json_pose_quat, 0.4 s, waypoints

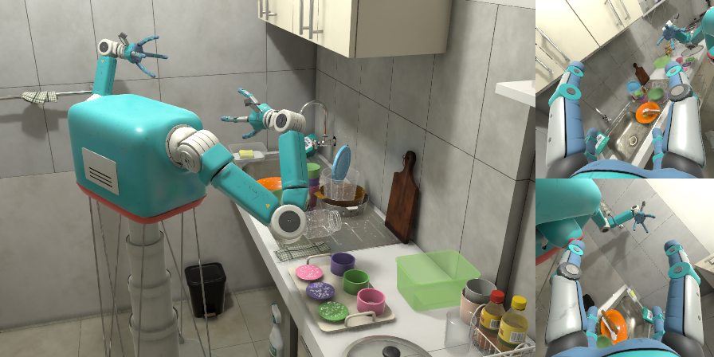R 268 -206 455, 10 99 -9, 100 -10 1, 126, tips 0 -73 123, 72 0 123, 0 72 123, -72 0 123. L 362 383 549, 34 -94 -7, -92 -35 20, 126, tips 0 73 123, 73 0 123, 0 -73 123, -73 0 123. Base. Camera -841 -1371 921, 66 64 -39, 69 -72 0
{"right": {"position": [0.268, -0.206, 0.455], "rotation": [0.450, -0.544, -0.499, -0.503], "gripper": 0.126, "thumb": [0.000, -0.073, 0.123], "index": [0.072, 0.000, 0.123], "middle": [0.000, 0.072, 0.123], "ring": [-0.072, 0.000, 0.123]}, "left": {"position": [0.362, 0.383, 0.549], "rotation": [0.444, 0.639, -0.358, 0.516], "gripper": 0.126, "thumb": [0.000, 0.073, 0.123], "index": [0.073, 0.000, 0.123], "middle": [0.000, -0.073, 0.123], "ring": [-0.073, 0.000, 0.123]}, "base": [0.000, 0.000, 0.000]}

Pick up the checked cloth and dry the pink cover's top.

{"right": {"position": [0.305, -0.221, 0.412], "rotation": [0.413, -0.633, -0.462, -0.464], "gripper": 0.103, "thumb": [0.000, -0.058, 0.123], "index": [0.056, 0.000, 0.123], "middle": [0.000, 0.056, 0.123], "ring": [-0.056, 0.000, 0.123]}, "base": [-0.001, 0.000, -0.001]}
